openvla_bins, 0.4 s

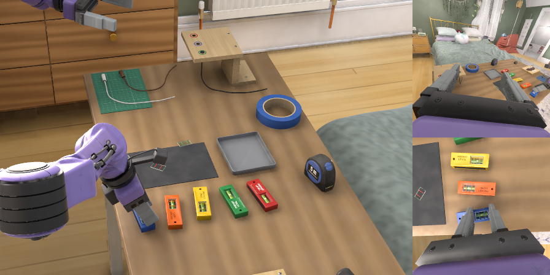R -121 150 1404, 34 63 70, 36 60 -71, 34. L -203 -291 1610, 95 28 -13, -28 63 -72, 94. Camera 1038, 4 -78 -63

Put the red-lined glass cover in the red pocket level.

132 83 156 133 95 95 115 128 128 128 128 128 128 255
